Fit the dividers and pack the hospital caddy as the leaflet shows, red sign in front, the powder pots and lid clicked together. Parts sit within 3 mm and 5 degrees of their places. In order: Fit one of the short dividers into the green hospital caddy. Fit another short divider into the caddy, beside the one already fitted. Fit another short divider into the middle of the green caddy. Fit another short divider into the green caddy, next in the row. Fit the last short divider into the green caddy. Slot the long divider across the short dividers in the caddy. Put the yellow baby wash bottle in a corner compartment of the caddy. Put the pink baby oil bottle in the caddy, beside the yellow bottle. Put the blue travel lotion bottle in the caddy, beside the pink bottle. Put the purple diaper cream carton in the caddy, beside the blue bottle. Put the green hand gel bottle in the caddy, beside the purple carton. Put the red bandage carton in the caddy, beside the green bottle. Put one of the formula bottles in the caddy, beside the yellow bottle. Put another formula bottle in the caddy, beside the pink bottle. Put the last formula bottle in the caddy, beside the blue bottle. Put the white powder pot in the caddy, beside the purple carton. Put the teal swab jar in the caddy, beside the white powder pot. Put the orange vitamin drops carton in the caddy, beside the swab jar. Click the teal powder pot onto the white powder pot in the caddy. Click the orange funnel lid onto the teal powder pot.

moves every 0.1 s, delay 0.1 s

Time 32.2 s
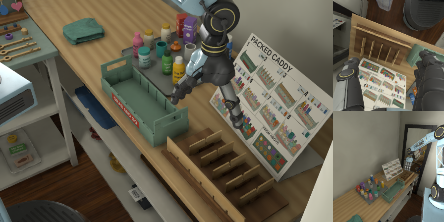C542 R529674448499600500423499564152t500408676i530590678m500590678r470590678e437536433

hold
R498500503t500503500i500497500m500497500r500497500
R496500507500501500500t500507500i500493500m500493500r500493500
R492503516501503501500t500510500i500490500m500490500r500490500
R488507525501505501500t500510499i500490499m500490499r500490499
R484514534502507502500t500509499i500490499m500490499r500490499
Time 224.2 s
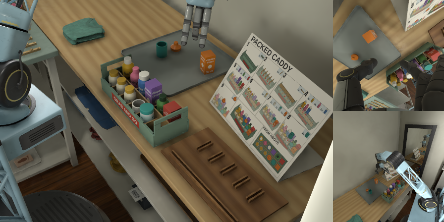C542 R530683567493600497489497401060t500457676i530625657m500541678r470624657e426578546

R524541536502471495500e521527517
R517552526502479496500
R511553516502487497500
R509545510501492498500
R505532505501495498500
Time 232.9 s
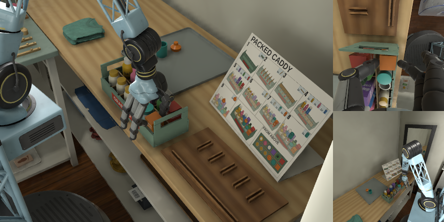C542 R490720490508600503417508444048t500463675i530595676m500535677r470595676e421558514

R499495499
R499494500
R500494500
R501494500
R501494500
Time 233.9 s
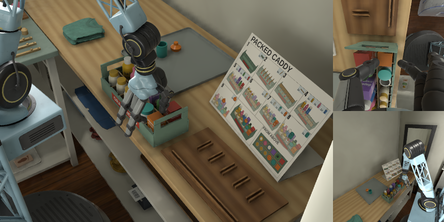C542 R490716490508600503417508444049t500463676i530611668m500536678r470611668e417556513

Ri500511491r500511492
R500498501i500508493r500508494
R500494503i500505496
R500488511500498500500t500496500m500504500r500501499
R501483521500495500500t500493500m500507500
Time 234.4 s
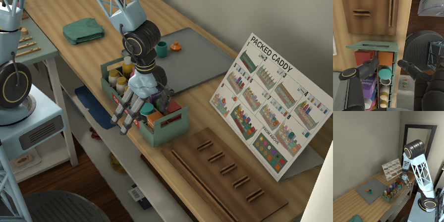C542 R490714490508600503417508444050t500462676i530624657m500536678r470624658e416556513

R502477533500492500500e476492493
R502472544500490501500e475490487
R503471551500488501500e477492491
R503474556499487501500e481497502
R503480560499486502500
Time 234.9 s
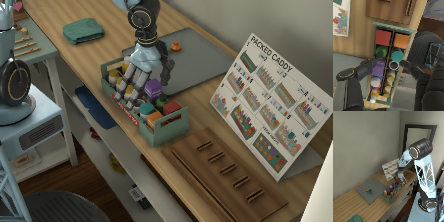C542 R491702510506600504427507432063t500456676i530625657m500542678r470625657e404552510

R503487563499486502500
R504493563500486501500
R503498565500485501500
R503499564500485501500
R503500564499485501500
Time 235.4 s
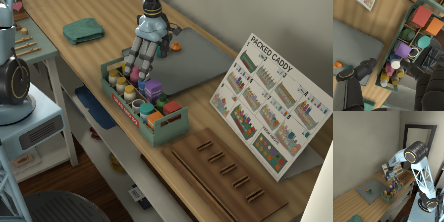C542 R492697542503600502447504416063t500456676i530625657m500542678r470625657e400555520

R503501564500485501500
R503501565500485501500
R504505564500486501500
R503510563499486501500
R503517561499486500500
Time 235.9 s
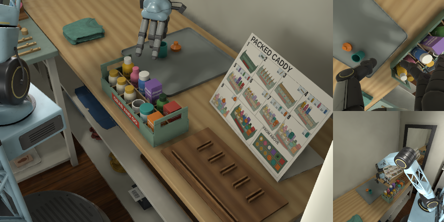C542 R494698574501600500470500405063t500456676i530625657m500542678r470625657e402564536

R503523559500486500500
R503528556500487500500
R503531554500488500500
R503529549500489500500
R502525540500491500500
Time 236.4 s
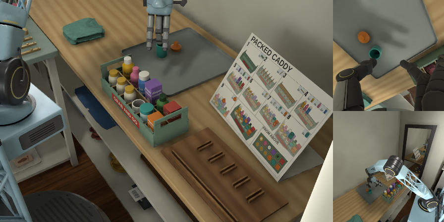C542 R495711603500600498492498400063t500456676i530625657m500542678r470625657e408578555

R502519527501494500500
R502514514501497499500
R501509505
R500504501501499500500
R500502500
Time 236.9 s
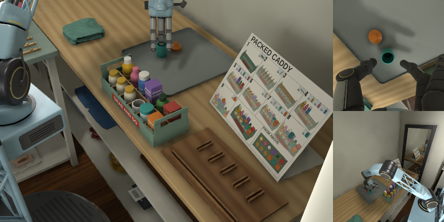C542 R495719613500600497500497400063t500456676i530625657m500542678r470625657e411588563

hold
hold
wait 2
R500504500
R500508500
R500514499
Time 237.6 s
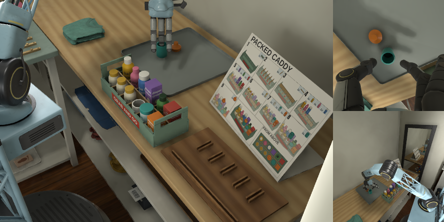C542 R495719613500600498501498400063t500456676i530625657m500542678r470625657e412588563

R500517499t500502500m500498500
R499518499t500505500m500495500
R499516500
R500513500t500505500m500495500
R500510500t500505500m500495500
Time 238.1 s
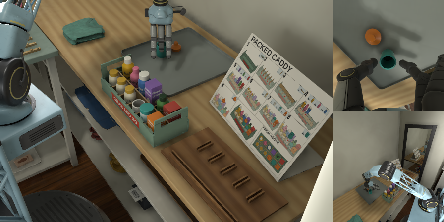C542 R495727613500600498501498400057t500459676i530625657m500539678r470625657e413591565

R500506500t500505500m500495500
Rt500505500m500495500
Rt500505500m500495500
Rt500505500m500495500
Rt500504499m500494498
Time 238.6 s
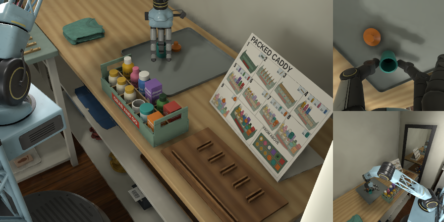C542 R495730613500600498501498400044t500465676i530625657m500533678r470625657e414593566

R500497499t500512497i500496503m500480494r500496503
R500492498t500521493i500493506m500467487r500493506
R499485492t500525491i500493506m500463485r500493506
R497478483t500526491i500492506m500463485r500492506
R495469472i500492506r500492506
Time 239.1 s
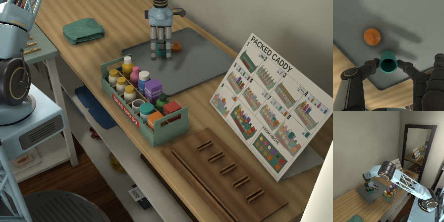C542 R495727612500600498501498400040t500467675i530619662m500530677r470619662e413591565

R493461463500501500500i500492506r500492506
R491457456i500492505r500492505
R491455454i500492505r500492505
R491454453i500493504r500493504
R491455453i500492504r500492504
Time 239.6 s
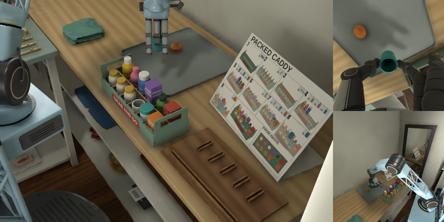C542 R491709594501600499500499400039t500467675i530607670m500530677r470607670e407573549

R490460449
R489467445i500494503r500494503
R489477441499501501500i500494503r500494502
R488488438
R488496436
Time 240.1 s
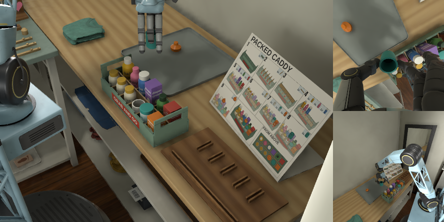C542 R486690567501600499500499400039t500467675i530598675m500530677r470597675e399557525

R487500435
R487500434
R487500435
R488508439
R490521446
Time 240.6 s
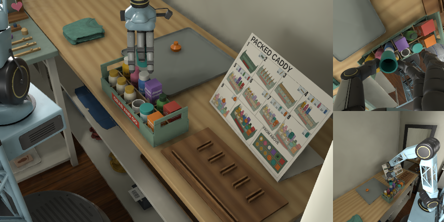C542 R480689535500600499499499400039t500467675i530595677m500530677r470594676e396548500

R492532458498501501500
R495536473
R498532486
R499523493
R500512497500500499500e503504513
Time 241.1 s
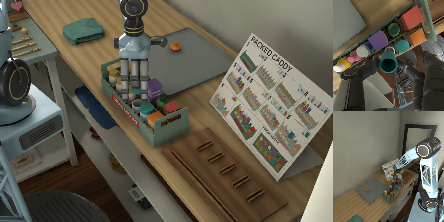C542 R476703517499600498498498400039t500467675i530595677m500530677r470594676e400549501

hold
R499501501
R500500500
hold
hold
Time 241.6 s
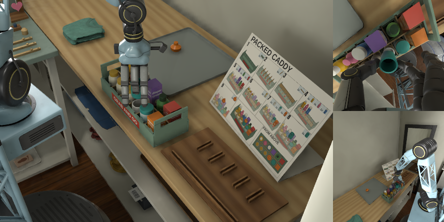C542 R476706516500600498498498400039t500467675i530595677m500530677r470594676e401550504

R500500500
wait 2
R500501500
R500503499
R500504499
R500505499
R500505500499500500500
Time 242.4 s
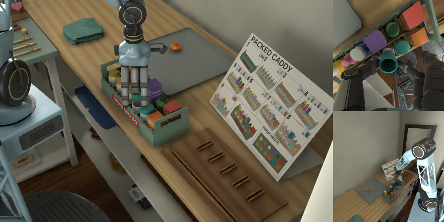C542 R476708516500600498498498400039t500467675i530595677m500530677r470594676e401550505

R500506500
R500505500
R500505498
R500505498500500499500
R500505499
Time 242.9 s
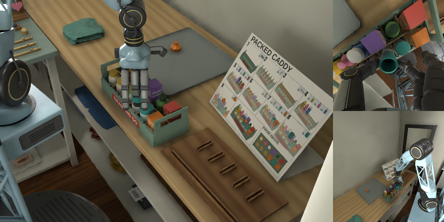C542 R476711515500600497498497400039t500467675i530595677m500530677r470594676e403551508

R500505500
R500505499
R500506499
R499505500
R500505500
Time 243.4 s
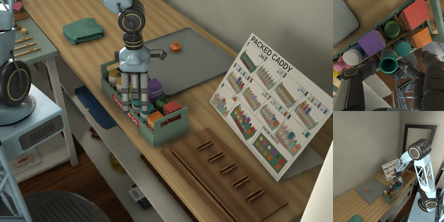C542 R476713515501600497498497400039t500467675i530595677m500530677r470594676e405552510

R500505500
R500506499
R500506500
R500505500
R500505500
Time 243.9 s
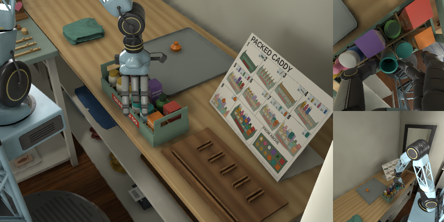C542 R476716515501600497498497400039t500467675i530595677m500530677r470594676e407553512

R500499500
R500499500
hold
hold
hold
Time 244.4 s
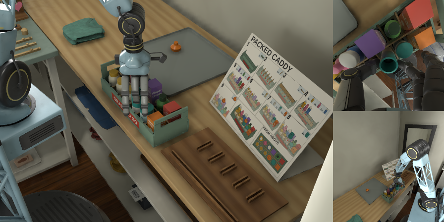C542 R476716515501600497498497400039t500468675i530595677m500530677r470594676e407553512

hold
R500502499
R500505499
R500507500
R500508500
R500507499499500500500
R500506499
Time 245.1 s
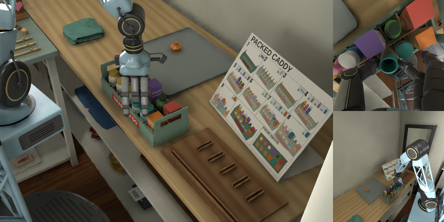C542 R476717515501600498498498400039t500468675i530595677m500531677r470594676e408554513

R500503499
R500500499
R500498499
R500496500
R500496500
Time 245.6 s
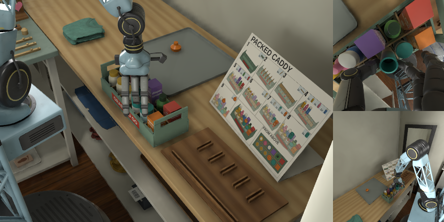C542 R476716515501600497498497400039t500468675i530595677m500531678r470594676e407554513

R500496500
hold
hold
hold
R500501501
R500502502499500499500
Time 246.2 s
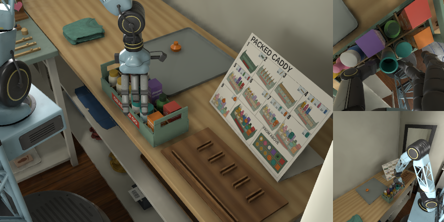C542 R476715515501600497498497400039t500468675i530595677m500531678r470594676e406553512

R499502503499500498500
R499502502
R499501501
Rt500518495m500471490
R500500501t500506499m500490498
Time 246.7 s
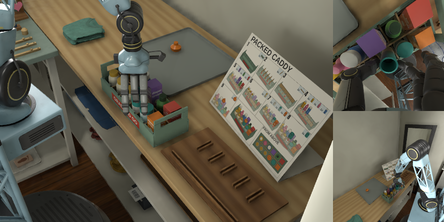C542 R476716516503600496498496400039t500468675i530595677m500531678r470594676e405553513

Rt500499500m500500501
Rm500501500
hold
Rt500500499m500500499
Rt500497499i500504498m500502499r500504498
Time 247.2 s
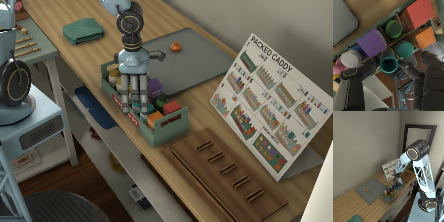C542 R476716516503600496498496400044t500466675i530595677m500533678r470594676e405553513

Rt500493500i500512493m500506499r500512494
Rt500492501i500517491m500506500r500516491
Rt500495501i500516490m500504500r500521488
R500498500t500498501i500516489r500514491
R500493500i500513490r500511492
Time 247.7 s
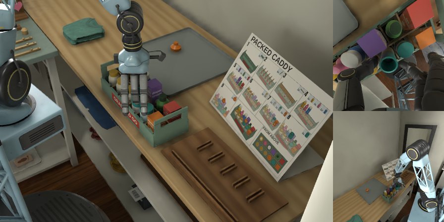C542 R476716516503600496498496400056t500459676i530610668m500539678r470610668e405553513

R500484501i500510492r500508494
R501473502i500506495
R503465509t500504500m500497500r500504496
R506459519500499501500t500507500m500494501
R511465534500499503500t500505500m500490501r500501499
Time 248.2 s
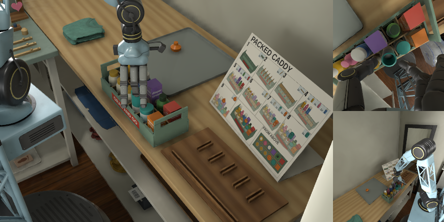C542 R476706517503600496498496400056t500459676i530624657m500539678r470624658e399550506

R517479549500500504500t500505500m500495500
R521493560499500505500t500506500m500495500
R521500565499500505500t500503499m500495499r500499501
R521500563500499505500t500510497i500495504m500484495r500495505
R521501563501499505500t500502500i500501500m500499500r500500501
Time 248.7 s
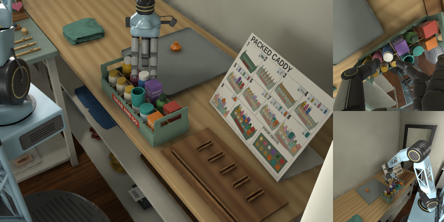C542 R484696541497600495499495400039t500467676i530625657m500530678r470625657e400554518

R521501563502500505500t500506499i500498502m500493498r500498502
R521502564501500505500t500498501i500503498m500507502r500502498
R521503563501500505500
R521508563501499505500
R520515562502500505500m500503501r500503497
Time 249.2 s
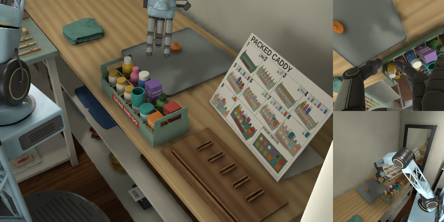C542 R494696573488599494500494400031t500471675i530625657m500526677r470622659e410568540

R520522560502500505500
R520529558501500504500
R519533556501499504500
R517535554502500504500
R518535552502500504500
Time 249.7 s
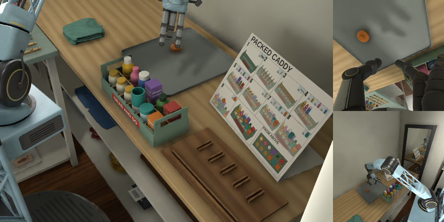C542 R504707602480598494501494400035t500469675i530624658m500528678r470622659e424589559

R516533548502500503500e527550524
R513528541502500503500
R509522529
R506516515
R503511506
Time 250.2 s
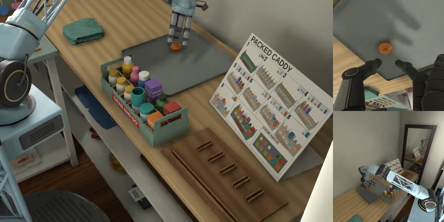C542 R511722624474597494502495400036t500469675i530624658m500528678r470622659e437612569

R500505502501500500500
hold
hold
R500501500
hold
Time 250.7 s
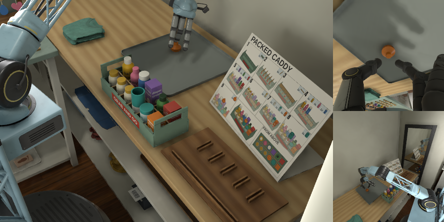C542 R511725625474597496502496400036t500469675i530624658m500528678r470622659e438614570

hold
hold
R501504499
R501510499t500501500m500498500r500503498
R501516499t500504500m500495500
R500518499
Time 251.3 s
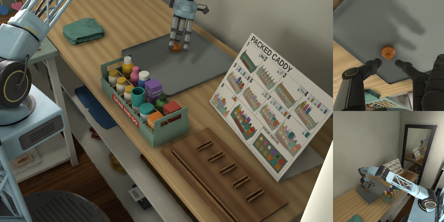C542 R512727625474597496502496400035t500469675i530624658m500528678r470623659e438615570

R500516499t500504500m500495500
R500512499t500504500m500495500
R500506500t500504500m500495500
Rt500504500m500495500
Rt500504500m500499500
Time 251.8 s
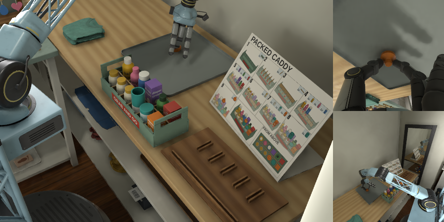C542 R511733625474596496502496400022t500475675i530624658m500521678r470624657e439618571

Rt500501501m500501500
Rt500504499i500499500m500492497r500498502
R500498499i500498501r500496504
R500493498i500498501m500491497r500494505
R497486491t500504499i500501499
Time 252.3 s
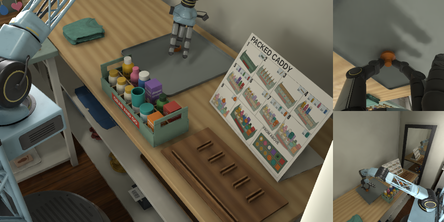C542 R511733625474597496502496400018t500477676i530620661m500518678r470623658e439618571

R494478481t500505498i500503498m500493498r500498502
R490470468i500503498m500492498r500497502
R488464458500501500500t500506498i500502498m500491497r500496503
R485460452t500507498m500489497r500497502
R484459450t500508498i500499500m500488496r500496502e477454475
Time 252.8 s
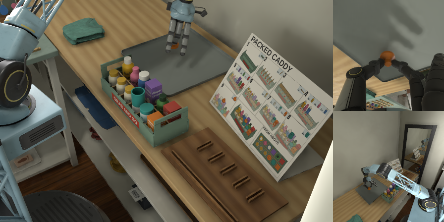C542 R508722613475597496501497400015t500478675i530619662m500517677r470616664e434604565

R484459449t500509497i500501499m500487495r500496503e477456474
R483459449t500510496i500502498m500486494r500496503
R483462446499500501500t500511496m500484494r500497502
R482469443i500503498m500483493r500497502
R482478440498501501500t500512496m500482493r500497502
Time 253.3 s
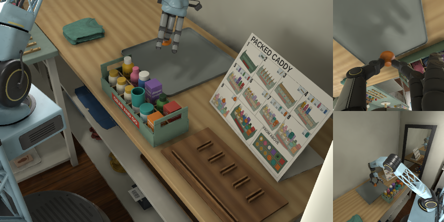C542 R500702588475597497501497400014t500478675i530612667m500516678r470611667e422580550

R480487438t500513495i500503497m500481492
R480494436t500514495i500501499m500480491r500498502
R480498436499500501500m500479491r500497501
R480499435t500515494i500502499m500478490r500497502
R480500435m500476489r500498501
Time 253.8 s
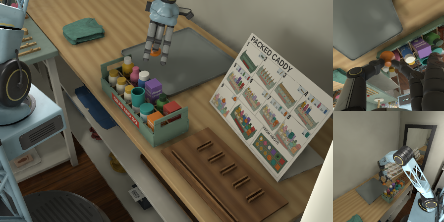C542 R490695557475597497499497400014t500479675i530611668m500516678r470608670e414564532

R480500436499501501500t500516494i500502499m500475489r500498501
R481500437
R482501443t500518493i500499501m500474487r500497502
R485503451i500499501m500473486r500497501
R489507465t500519492m500471486r500497502
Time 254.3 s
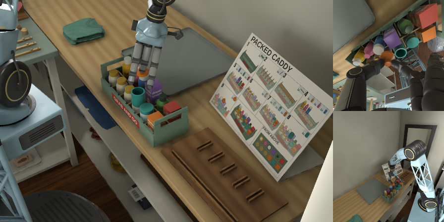C542 R480695526474596498498497400014t500479675i530612668m500516678r470604672e409554514

R494509481
R498508493t500521491i500499501m500470484r500498501
R500504498i500498501m500469484r500496502
Rt500516493i500497502m500475488r500495502
Rt500511496i500497502m500484493r500493503
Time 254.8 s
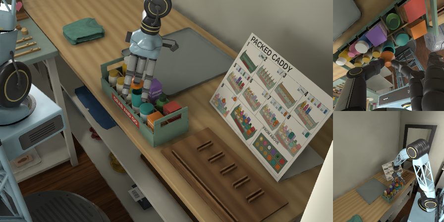C542 R477699516474596497498497400013t500479675i530610669m500516678r470600674e410553511

R500501500i500495503
Ri500497501r500497501
Rt500510496
Ri500498501
Ri500494503r500501500
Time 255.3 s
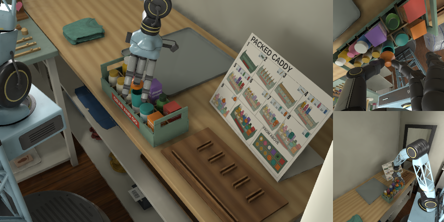C542 R477699516474596497498496400014t500479675i530604672m500516678r470593676e410553511

hold
R500501500499500498500
R500502500i500496502
R500503500499500497500
R500503500499500497500
